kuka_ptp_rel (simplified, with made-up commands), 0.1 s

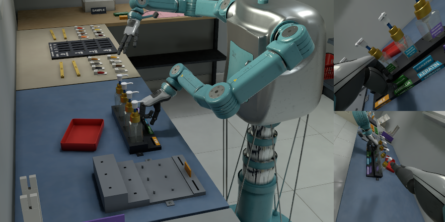R joints 43 78 -29 95 105 -72 -41, 449 -420 217, 0 1 -100, 65 76 1, 30, tips 56 104 75, 26 143 97, 4 153 102. L joints 61 7 -85 94 11 -93 89, 483 -27 56, 14 2 -99, -98 -10 -14, 5, tips 15 -32 125, 16 -62 125, 6 -43 74. Torso joints 359. Base. Camera 861 1461 839, -26 -86 -43, -96 29 0

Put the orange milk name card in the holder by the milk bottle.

R: PTP_REL {A1 -0.02, A2 -0.02, A3 -0.01, A4 -0.06, A5 0.01, A6 0.00, A7 -0.06}
L: PTP_REL {A1 -0.03, A2 4.08, A3 -0.16, A4 4.62, A5 0.27, A6 -0.50, A7 0.32}
L: GRIP(5.7)
